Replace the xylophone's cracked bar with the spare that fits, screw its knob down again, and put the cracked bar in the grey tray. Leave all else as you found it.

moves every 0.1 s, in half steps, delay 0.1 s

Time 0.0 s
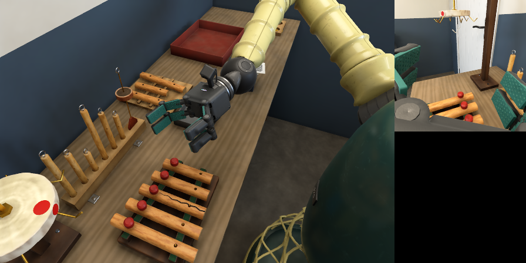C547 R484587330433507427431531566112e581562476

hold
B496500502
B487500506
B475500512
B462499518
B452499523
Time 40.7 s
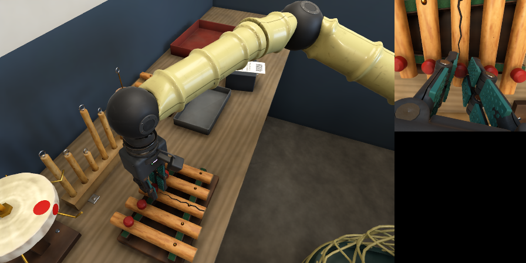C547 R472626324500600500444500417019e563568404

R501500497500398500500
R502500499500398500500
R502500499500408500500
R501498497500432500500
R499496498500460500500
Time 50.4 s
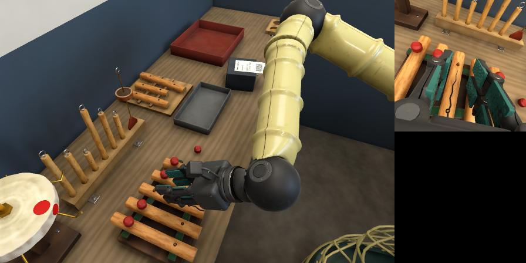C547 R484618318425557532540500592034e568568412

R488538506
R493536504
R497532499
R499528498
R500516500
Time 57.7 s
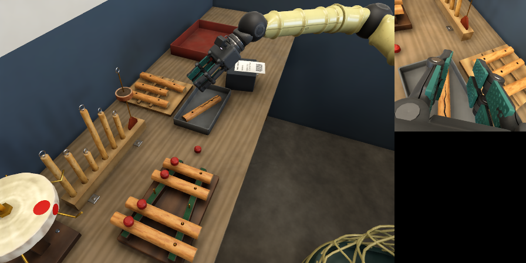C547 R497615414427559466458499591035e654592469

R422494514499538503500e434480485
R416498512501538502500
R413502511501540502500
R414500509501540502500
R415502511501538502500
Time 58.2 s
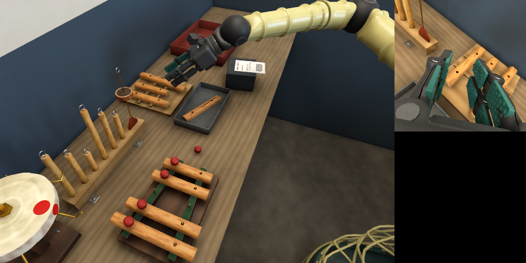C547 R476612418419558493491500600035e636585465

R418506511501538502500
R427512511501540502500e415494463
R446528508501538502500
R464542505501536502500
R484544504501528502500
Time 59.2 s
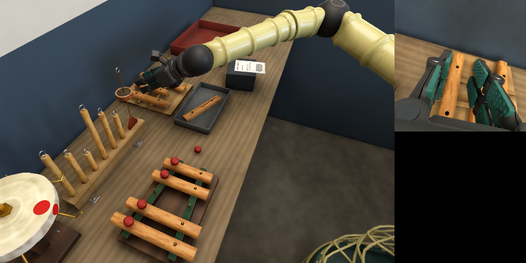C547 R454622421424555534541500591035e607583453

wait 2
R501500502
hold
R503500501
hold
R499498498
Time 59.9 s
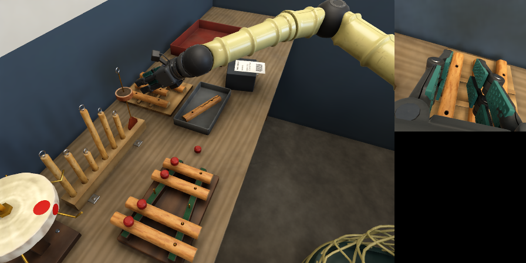C547 R455623422424555534541500591035e608583453

R498498496
R496508497
R492524502
R488534504
R492538502
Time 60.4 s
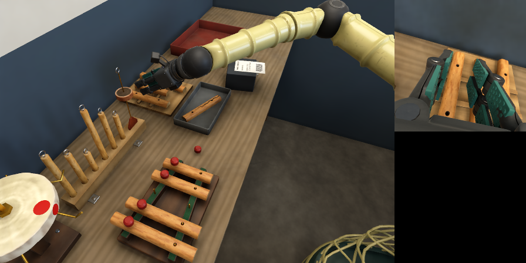C547 R454625422424555534541500591035e607584452

R497534499
R499530498
R499520498
R501508497
hold
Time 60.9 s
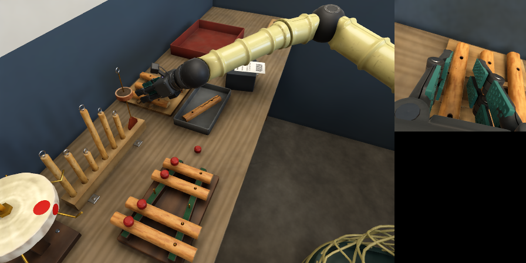C547 R452634422424556534541500591035e605587452

hold
hold
R500500500499500498465
hold
hold
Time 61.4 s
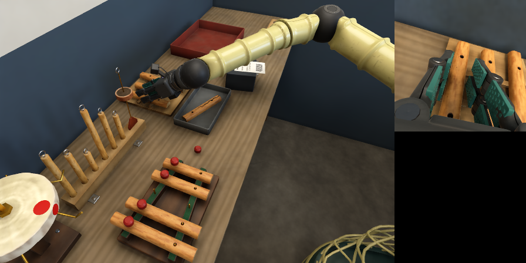C547 R452634422424556534541500591027e605587452

hold
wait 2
R501476497
R506454495
R527436486e520482508
R548430475
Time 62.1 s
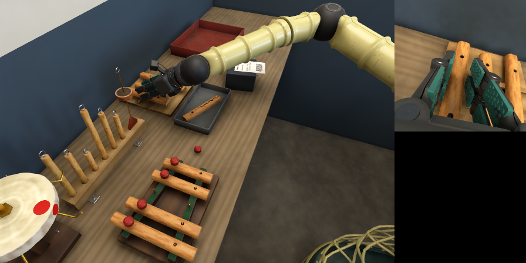C547 R453630422424556534541500591027e606585452

R561436461
R567448442502500499500
R567468429
R565484421
R564492419500500500500
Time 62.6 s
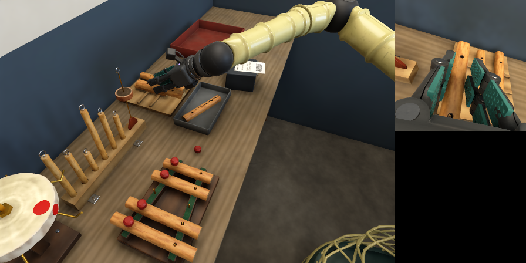C547 R469615409424556534541500591027e614579455

R564494415e499494498
R556494412
R547496408
R537498402
R527498396
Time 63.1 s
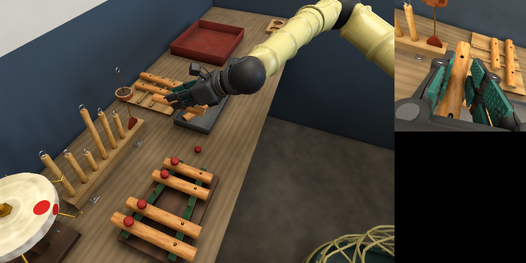C547 R484613387424555534541500591027e612576454

R516500392499498498500
R507500393e431482450
R497498395e425486442
R490500395e420486434
R485500395
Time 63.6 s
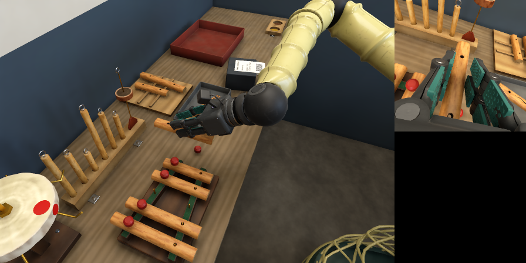C547 R488613359424556533540500592027e596571442

R484498396
R484500396
R485502397
R484510405
R486522417500498500500
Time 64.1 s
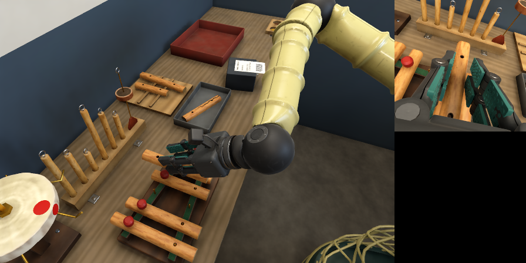C547 R484613331424556533540500592027e576566421

R492534450e463520460
R498538483
R500524500
R502508499
hold
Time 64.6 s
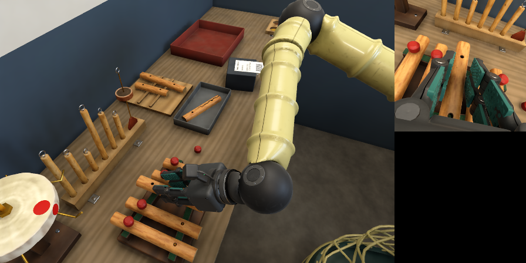C547 R482621319424556533540500592027e568570412

hold
hold
hold
R498500501
hold
hold
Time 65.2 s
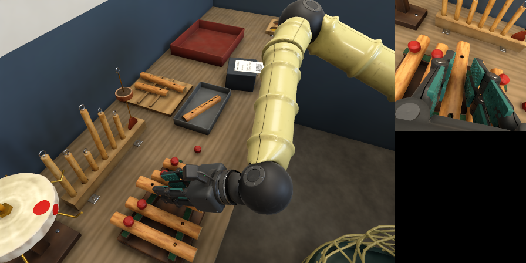C547 R482621319424556533539500592027e568570412

hold
R501506502
R500512500
R500516500
R502516499
R502516499
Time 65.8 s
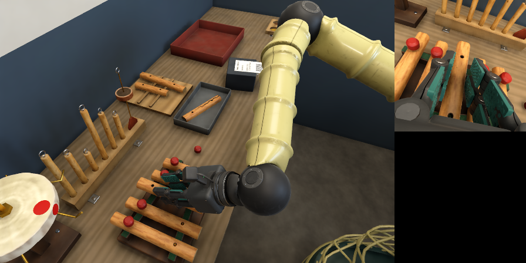C547 R482623319424556533539500592027e567571412

R500518500
R500520500
R500520500
R500514500
hold
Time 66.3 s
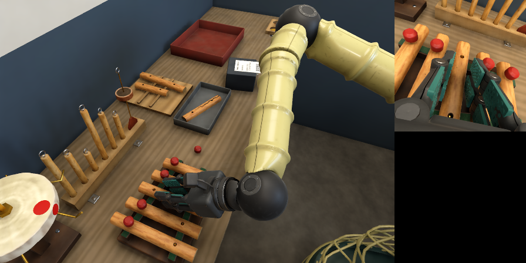C547 R482628319424556533540500592027e566573412

hold
R500500500500500500514
R500500500500500500506
hold
hold
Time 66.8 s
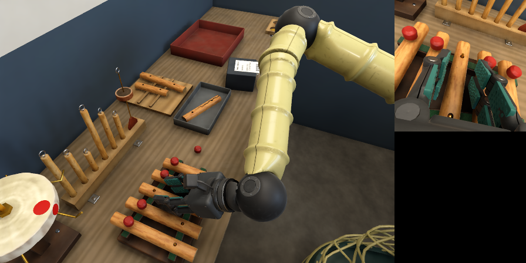C547 R482629319424556533540500592036e566574412

hold
hold
R501478497
R502456499498500496500
R503438505494500485500
R507438517490500476500
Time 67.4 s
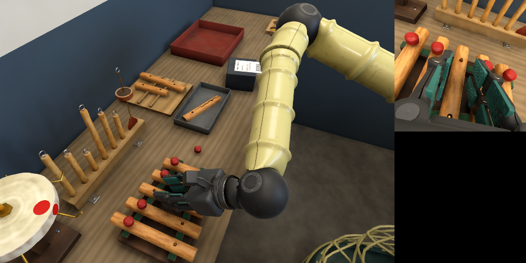C547 R482624319424557532539500592033e567571412

R515452542487500471500
R523474565485500467500e547502559
R526490584485500467500e551516568
R529500589487500466500e553518567
R529500591487500466500e554520564
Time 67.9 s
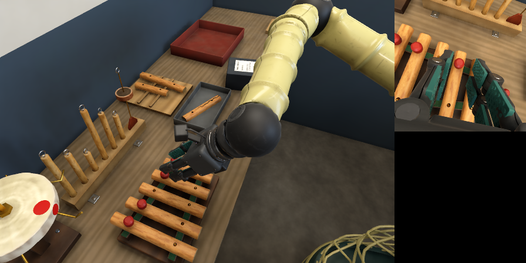C547 R487614332443578524540500592033e578569424

R529502591487500466500
R529504591487500466500
R528508589487500466500
R526520576487500466500
R521534561487502466500
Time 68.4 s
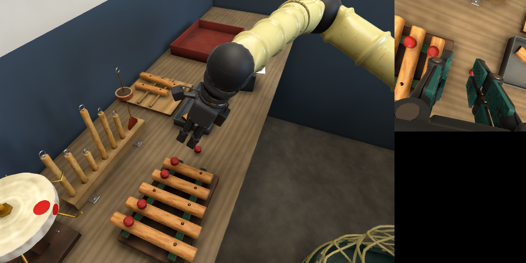C547 R495615357469594513539500592033e592573439

R513554538487502466500e502538512
R507566517487500471500e487542500
R503562505491500478500e485534497
R503544501494500485500e486524494
R502522499498500492500
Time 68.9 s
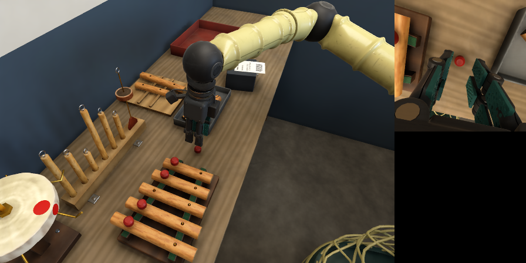C547 R498629366496600501539500592033e593582442

R500508496
hold
hold
hold
hold
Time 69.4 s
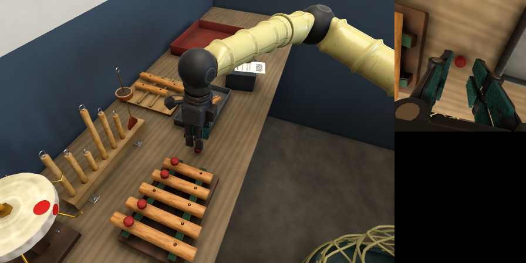C547 R498631366500600500539500592033e591584442

R502522499
R502542499
R501550502
R500540500
R502522499
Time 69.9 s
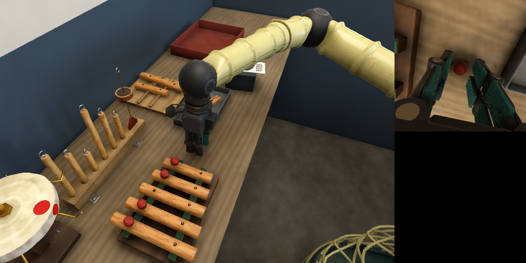C547 R498640366500600500539500592033e591586442

R500508500
R500500500
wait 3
R499500498500500500467
hold
hold
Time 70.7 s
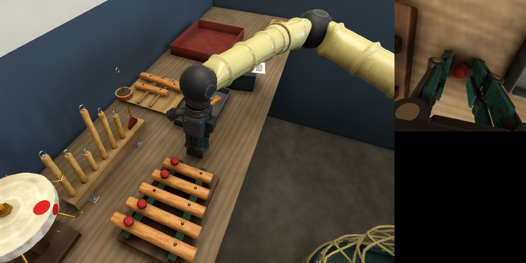C547 R498642366500600500539500592032e591587443

hold
hold
hold
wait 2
R500484500500494500500
R500466500500486500500
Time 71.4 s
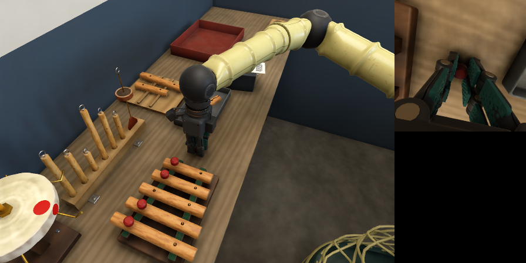C547 R498642366500600500539500592018e591587443

R502452499500478500500
R502448499500470500500e498488496
R499444498500466500500
R499444498500466500500
R496446493500464500500
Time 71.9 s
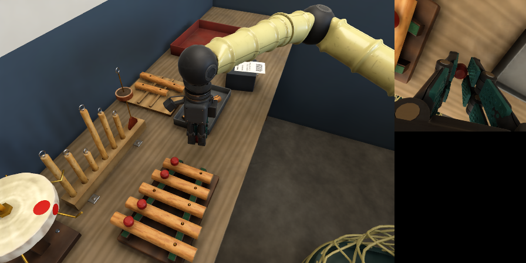C547 R498628366500600500515500599018e592584442

R494454488500464500500
R488462481500466500500
R486466478500466500500
R482474471502464499500
R479484464500464500500e466498470
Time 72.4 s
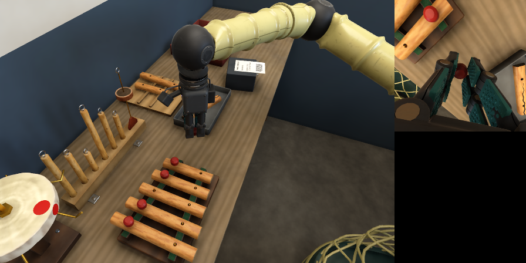C547 R495617362500600500481500598018e588578438

R473492458500466500500e462504466
R470496452500464500500
R469498449501464502500
R469498449501466502500
R470500450500466500500
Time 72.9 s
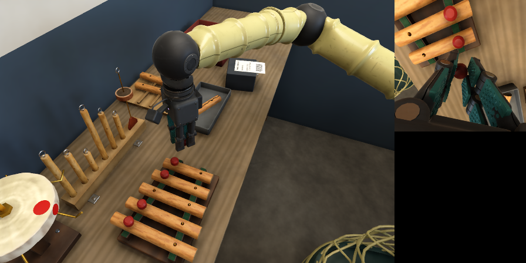C547 R488615349500600500450500586018e578578429

R470500450498464501500
R470500450499464503500
R470500450501464502500
R469500449501466502500e465506455
R468500451500466500500e464510453
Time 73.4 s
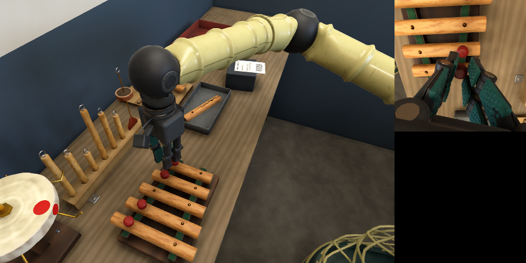C547 R479615336500600500424500565018e569577417

R471504454500466500500
R472508456498464501500
R479516464499466503500
R484522474501470502500
R492524489501476502500
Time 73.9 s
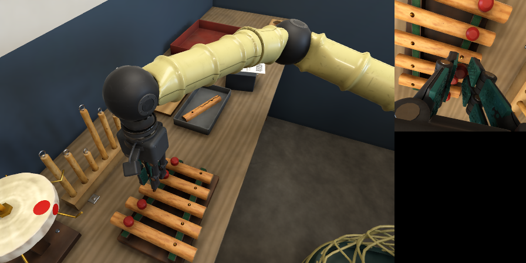C547 R472618325500600500407500538018e561580406

R497522495500482500500
R502514499
hold
hold
hold
R502508499498500501500
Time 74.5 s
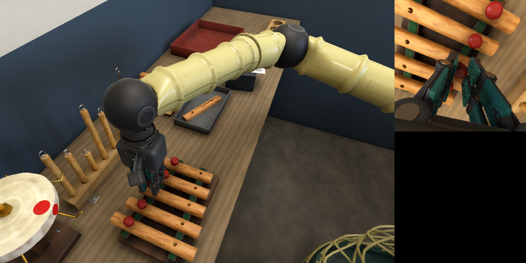C547 R472622324500600500404500528018e559582405

R502516499
R500518500
R500514500
R500510500
R500510500
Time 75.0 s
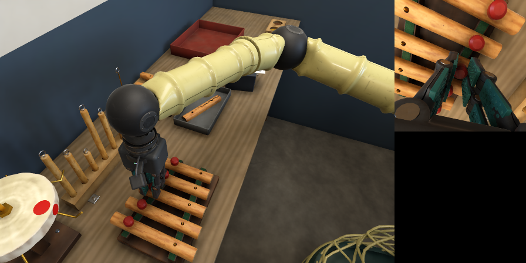C547 R472625324500600500404500528018e560584405

hold
hold
hold
hold
R501502497500544500500e510450497
R501502497500588500500e520390487
